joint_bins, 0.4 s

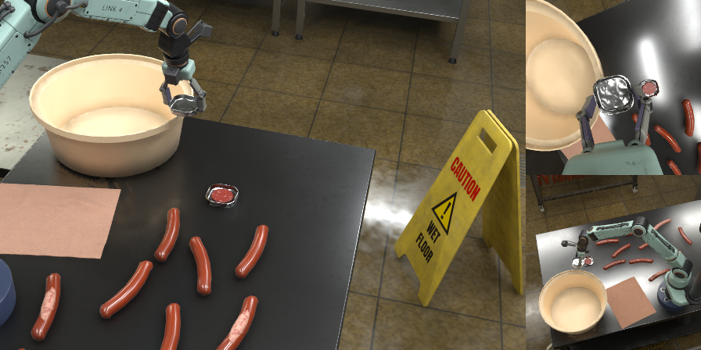R joints 39 41 13 82 3 43 -28, 445 -236 176, 27 -2 -96, -7 -100 0, 58. Camera -684 -618 906, 78 15 -60, 23 -97 5

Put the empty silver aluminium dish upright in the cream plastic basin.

91 147 132 116 143 118 138 155
